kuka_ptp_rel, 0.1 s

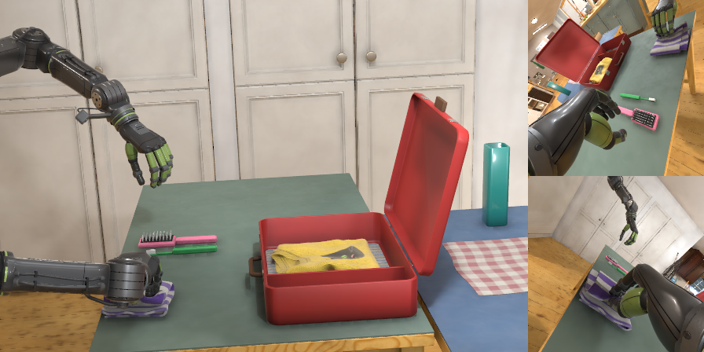R joints 40 43 -57 70 132 -65 -98, 459 -148 38, 0 52 -85, 0 85 52, 0, tips 16 38 124, 22 53 127, 5 54 127, -13 47 122, -28 49 109. L joints 104 71 -123 115 78 -30 6, 456 256 145, 8 -1 -100, -75 66 -6, 30, tips 15 -24 124, 21 -69 125, 4 -70 125, -12 -70 122, -28 -72 109. Torso joints 418. Base. Camera 677 -1596 672, 2 96 -28, 100 -4 -5

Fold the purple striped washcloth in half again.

R: PTP_REL {A1 0.18, A2 0.38, A3 -0.21, A4 0.52, A5 -0.54, A6 0.27, A7 0.51}
R: GRIP(2.8)
R: SET_thumb({thumb_x -1.3, thumb_y -19.7, thumb_z 6.1})
R: SET_index({index_x 0.9, index_y 15.9, index_z 3.0})
R: SET_middle({middle_x -0.2, middle_y 10.0, middle_z 1.9})
R: SET_ring({ring_x 0.4, ring_y 8.5, ring_z 0.0})
R: SET_little({little_x 0.4, little_y 8.0, little_z -0.4})
L: GRIP(30.5)
